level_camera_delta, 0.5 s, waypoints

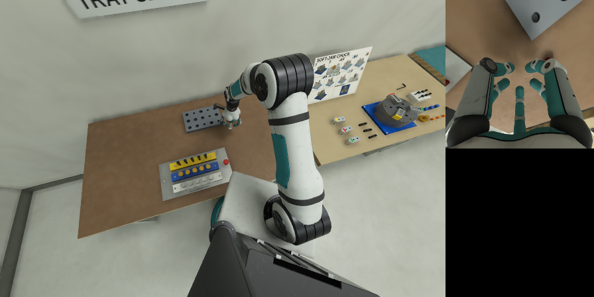R 50 790 528, 0 100 -1, 97 0 23, 41, tips 0 -28 147, 27 -8 146, 17 23 146, -16 23 147, -27 -9 146. Base. Head 18 66. Camera 875, 0 91 41, 100 0 0

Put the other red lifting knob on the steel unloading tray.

R525511568501466500501i501500500m500500500r500500500l500500500 B500500500
